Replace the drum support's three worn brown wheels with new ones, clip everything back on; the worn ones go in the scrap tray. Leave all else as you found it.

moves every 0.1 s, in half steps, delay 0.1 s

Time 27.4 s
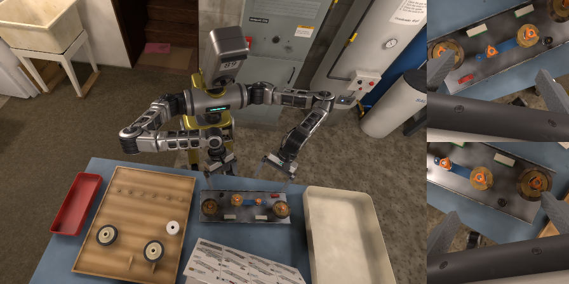C556 R524709342524591465418500443110e439666360 L570709342471587460419500558110e630669420

R510512495500498500460 L476548471495520504460
R519524488500492500472 L466564460494526506470
R535544482500484500500 L462574455494530506500e481536455
R548560476500480500500 L462576455493530507500
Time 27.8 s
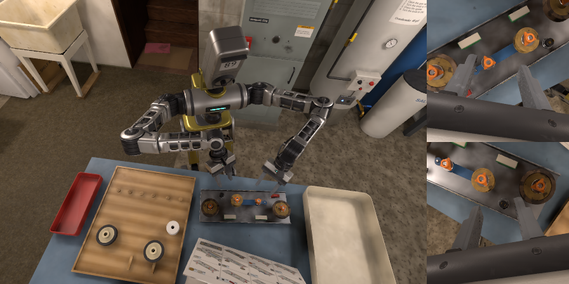C556 R526712341525591466419500441042e440667359 L565719336463584461427500569042e628675415

R557568470498478499500 L467580463494524506500
R559570471498476499500 L477580473495518504500
R548564476500480500500 L488570485496510502500
R535556482500486500500 L498556496
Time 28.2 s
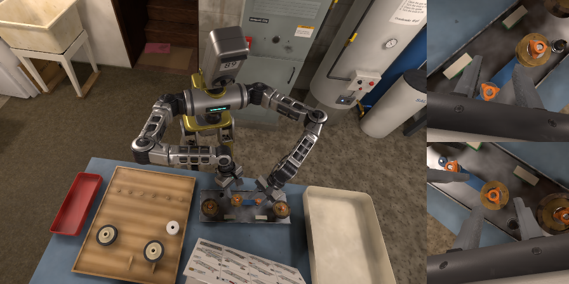C556 R538726335530591470430500428042e449676355 L558736327453581466442500581042e624685406

R518544490499492497500 L500540500
R504532498 L498526499
R500516500 L498518499
R500504500 L498518499
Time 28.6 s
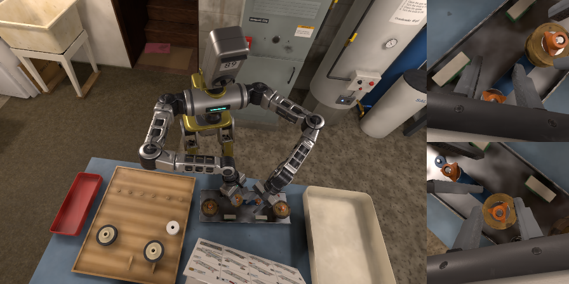C556 R542736332532591473435500424042e453682353 L557745327452581466443500582042e623690405

L498520499
R499502497
hold
hold
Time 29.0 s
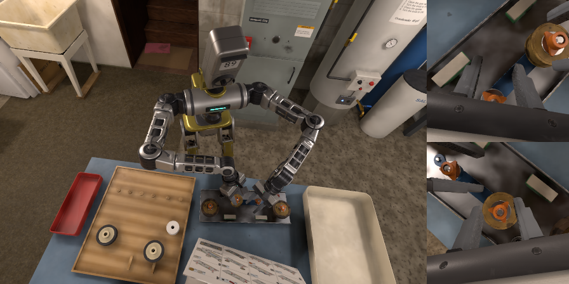C556 R542737333533590472435500424042e453682353 L557745327451580466443500582042e623690405

hold
hold
hold
R500502496
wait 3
R501500498500500500460
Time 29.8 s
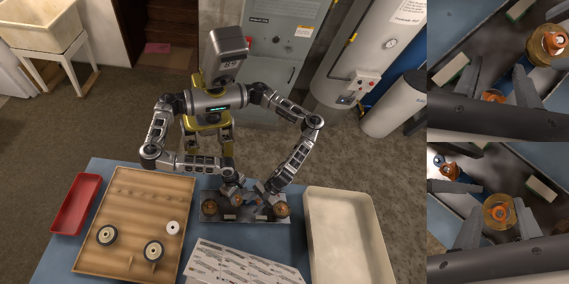C556 R542737332533590472435500424042e453683353 L557745327451580466443500582042e623690405

R501500498500500500460
R499500497500500500476
hold
R501496498
R501488498
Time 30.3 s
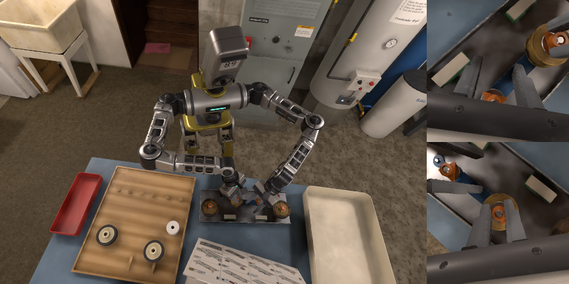C556 R542737332533590472435500424018e453683353 L557746327451580466443500582042e623690405

R502476501
R501466506500504500500
R501480517502512501500 L500512500
R501506532502522501500 L502498501
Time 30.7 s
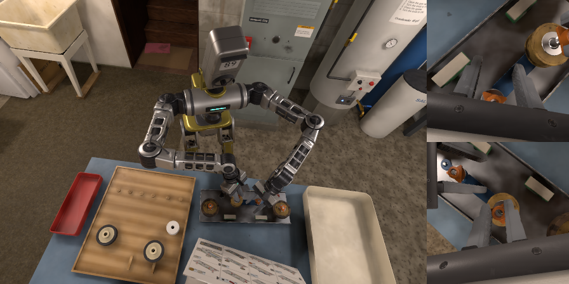C556 R543731333532590471433500426018e453680353 L557745327451580466443500582042e623690405

R504524543500530500500 L514474509
R505530548500534500500 L532444520
R505530553500534500500 L536434522e524468534
R505530553500534500500 L525446516500496500500e514468523
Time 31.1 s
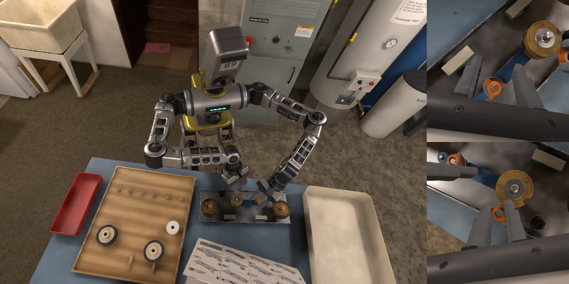C556 R543736343525590465418500443018e458679353 L562738330452581466443500582042e626687408

R502532549502534501500 L520466506503490499500e508478514
R503536544502530501500 L527486495504478498500
R503542533500522500500 L530498490507470497500
R500546514 L531498489507468497500
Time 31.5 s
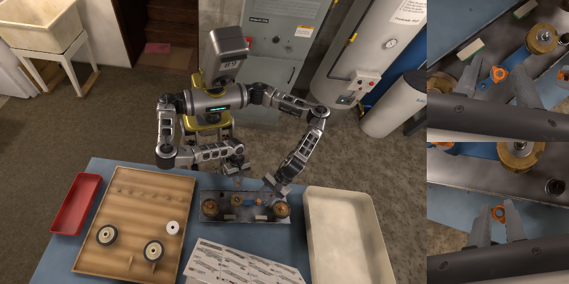C556 R544744353516591461407500464018e467681354 L567731330457582462433499574042e628682412

R501540503500502500500 L532500490507468497500
R500530500 L532500490507466497500
R500516500 L532500490505466496500
R500506500 L532500490505468496500
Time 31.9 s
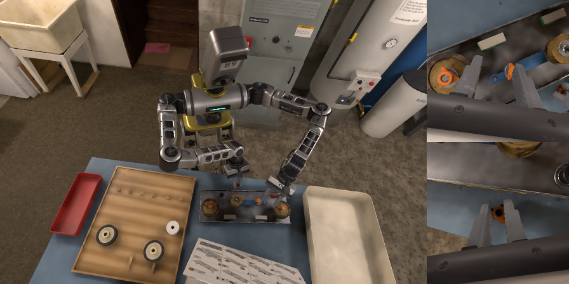C556 R544752354514591460406500466018e470685353 L574731328469585457416498555042e628679413

R500502500 L532500490507468497500
L534498491507466497500
L533500493507466497500
L531500491505466496500
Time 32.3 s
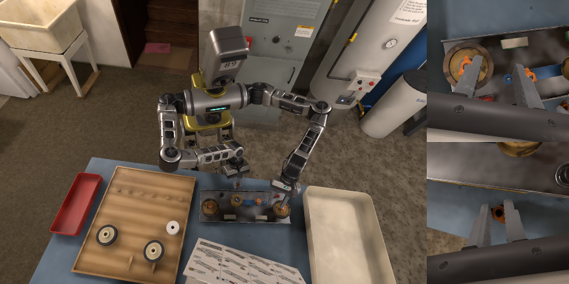C556 R544752354515591460406500466018e470686353 L582731326483587455405498532042e628676413

L534500491506466494500
L534498491507468497500e488482490
L528502494506472499500
L519508496504480498500
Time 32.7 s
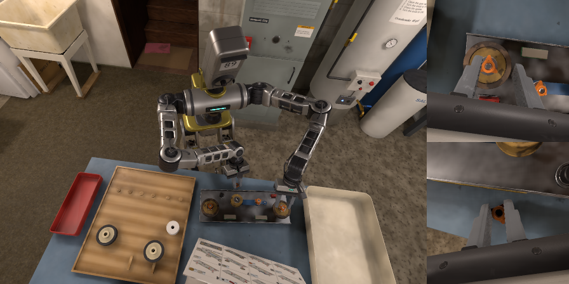C556 R544752354515591460406500466018e470686353 L589731324496590456400499507042e626673411

L513518499504488498500
L506526499
L501524498
hold
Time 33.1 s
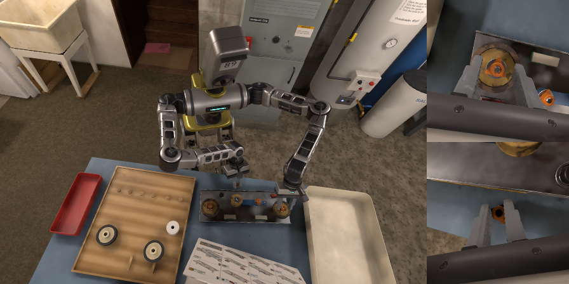C556 R544752354515591460406500466018e470686353 L591735323500591458400500499042e625673410

L500502500
hold
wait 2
R500502500500500500524 L500500500500500500460
L500500500500500500460
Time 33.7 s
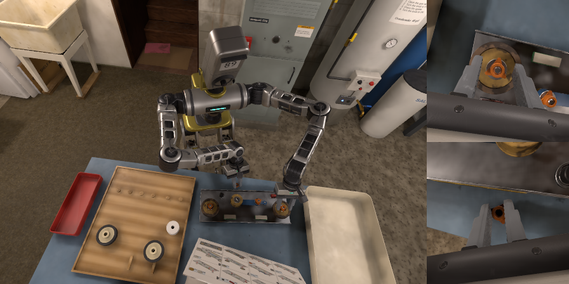C556 R544752354515591460406500466018e470686353 L591736323500591458400500499042e625674409

L500500500500500500470
hold
R501496498 L500500500
R500484500 L500492500
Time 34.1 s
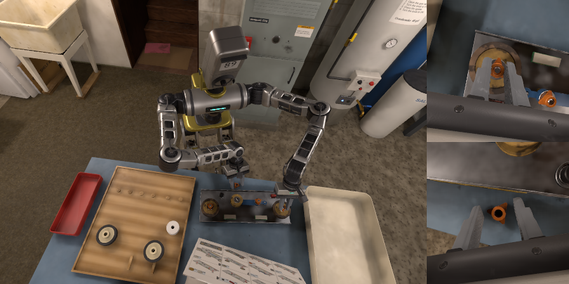C556 R544752354515591460406500466042e470686353 L591736323500591458400500499018e625674409

R500468500 L500482500
R500448500 L499468494
R499432497500498500500 L496468483
R499434483500490500500e481460504 L492502457500502500500
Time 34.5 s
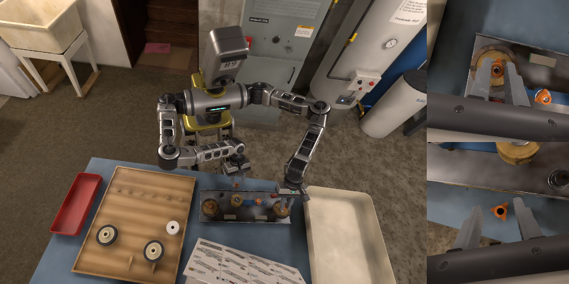C556 R544743354515590460406500466042e469682354 L591731322500591458400500499018e624673409

R499444468500480500500 L488532433500504500500
R498464458500472500500 L486546418498506499500
R497484453500468500500 L485550412498506499500
R496496450500466500500 L485550415
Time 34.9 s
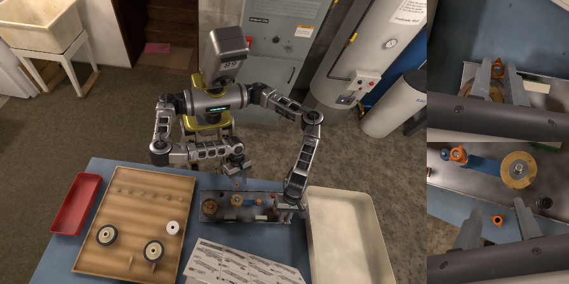C556 R544733347521590463413500450042e463676354 L589738307499591458400500503018e616677399

R497500448500464500500 L486546425497504501500
R496498450500464500500 L492542452497504501500
R496500455500468500500 L498540480
R498510466500476500500 L500532493
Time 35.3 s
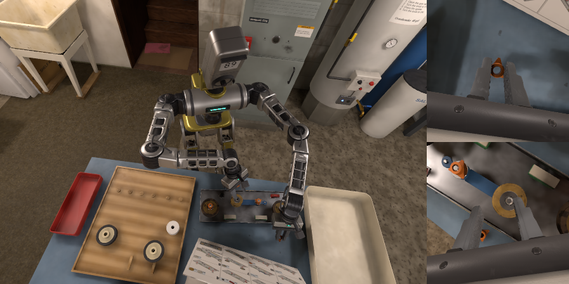C556 R543732336530591470429500429042e455679353 L586748294498591458400500505018e602687388

R499524478500484500500 L499524497
R499532490500492500500 L500512500
R499530497
R500518500
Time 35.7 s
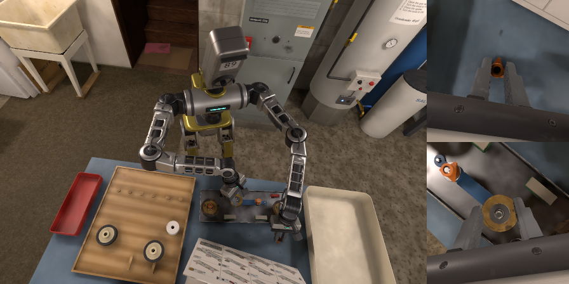C556 R543738332533591474437500422042e453683353 L586752294498590457400500505018e601690387

hold
R500504500
hold
R500504500500500500475 L500500500500500500524
hold
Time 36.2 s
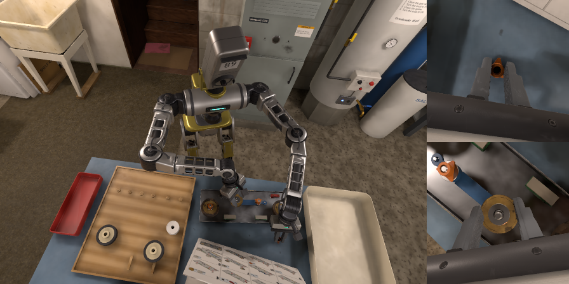C556 R543739332533591473437500422042e453684353 L586752294498590457400500505018e601690387

hold
hold
R500502500 L501498498
R500486500 L501486498
R499470502 L500470500
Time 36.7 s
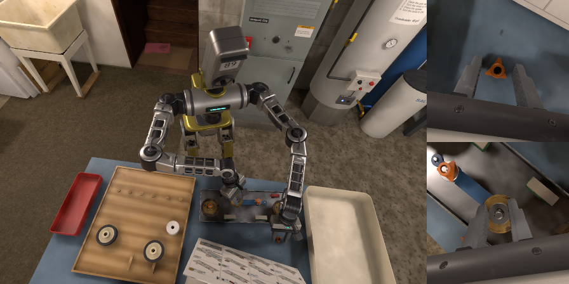C556 R543738332533591473437500422027e453684353 L586752294498590457400500505042e601690387

R500468512500510500500 L499448502
R502478523500520500500 L501434506
R505494534500528500500 L503432521
R504508543499534502500 L506436539500498500500
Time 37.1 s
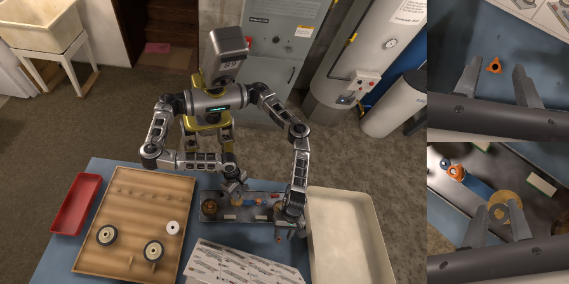C556 R543733335530590470429500429027e454681353 L586740295498590457400500505042e602685388

R503514544499536502500e534484502 L513456565500496500500e558450546
R504514545500538500500 L517478586502494501500
R504514545500538500500 L516492595502494501500
R503516544500536500500 L515500592500494500500
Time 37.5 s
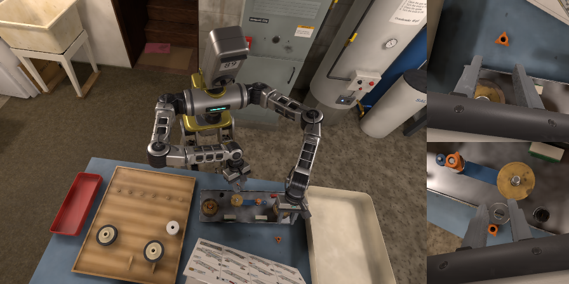C556 R544736345520590463412500452027e461678354 L589731310499590457400500502042e615675398

R502524542502534501500 L510514566
R502534534502528501500 L507530538503498499500
R501546517500516500500 L502536515
R501552506 L500532504
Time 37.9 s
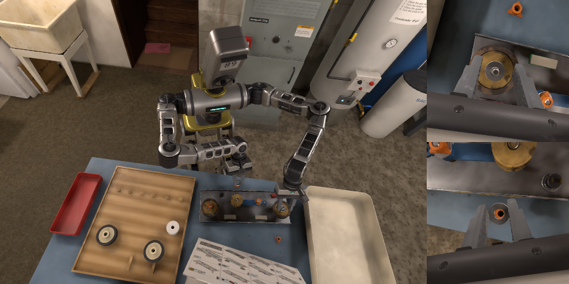C556 R544742353511591459404499473027e470679354 L591735323501590457400500499042e624673409

R499544502 L500520500
R500526500
R500512500
hold
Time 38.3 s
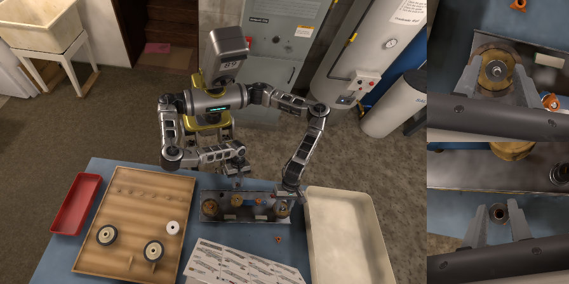C556 R544750353511591459404500474027e472684354 L591738323501591458400500499042e624675409

hold
R500502500500502500540 L500500500500500500475
R500502500500502500540
R500500500500500500532
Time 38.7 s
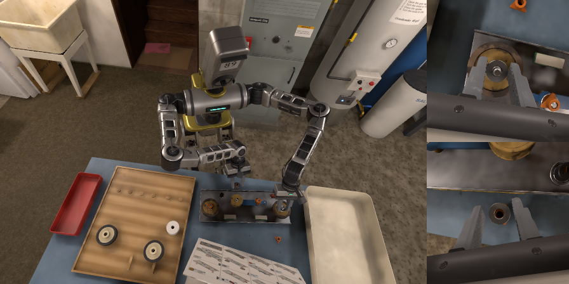C556 R544750354511591459403500474054e472685354 L591738323501591458400500499029e624675409

hold
R500490500 L500492500
R500476500 L500480500
R499454497 L499472494
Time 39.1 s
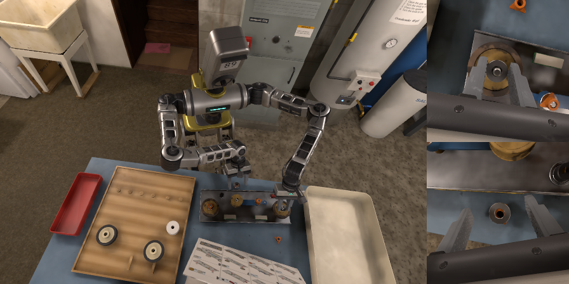C556 R544749354511591459403500474070e472684354 L591737323501591458400500499029e624675409

R499436497500496500500 L499472483
R500434493498488496500 L493488462500502500500
R499448483494480494500e464470501 L487514438500504500500
R499470476493472493500 L486536420500506500500
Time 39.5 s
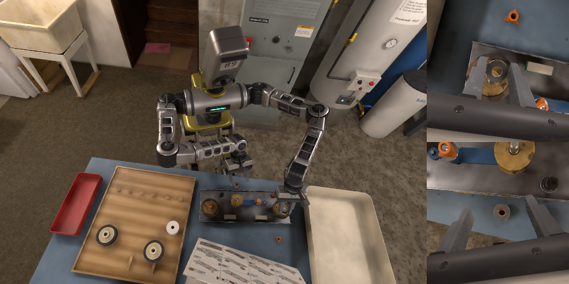C556 R544736352515590458405501468070e469678354 L590733317500591458400500500029e622674406

R499488471491468492500 L486542413
R498496473491466492500 L487540416497504501500
R498498473491466492500 L487536423498506499500
R500498474490466489500 L490534444498504499500
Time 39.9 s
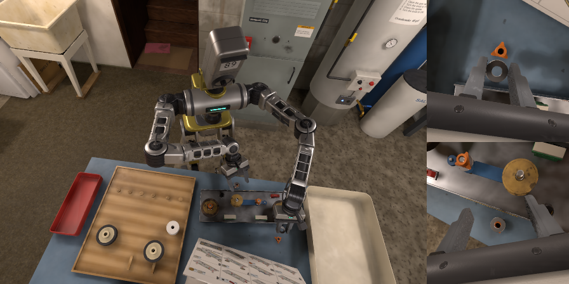C556 R544733346531586458416503446070e459677354 L587742299498591458400500504029e609682392

R498498473492466490500 L495536473
R497498475491466492500 L500534493
R499498476489466491500 L501526498
R498498477491466492500 L500516500
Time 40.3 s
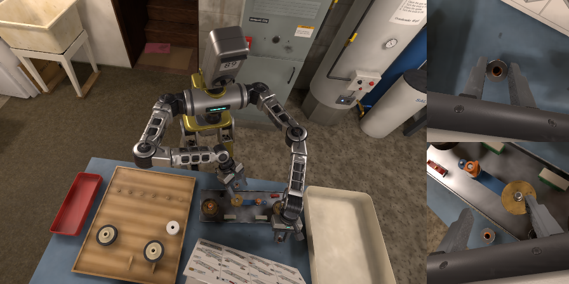C556 R544732340547580462433504425070e448681354 L586750293498591458400500505029e600689387

R497498475491466492500e460506508
R499498476490466489500
R497498475490466489500
R497508479493472493500
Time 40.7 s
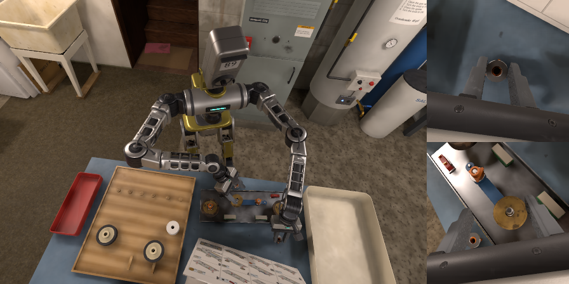C556 R543732335561574471456502410070e439683356 L586751293498590457400500505029e600690387

R499528487495480497500
R499540494497488498500
R499540497
R500528500
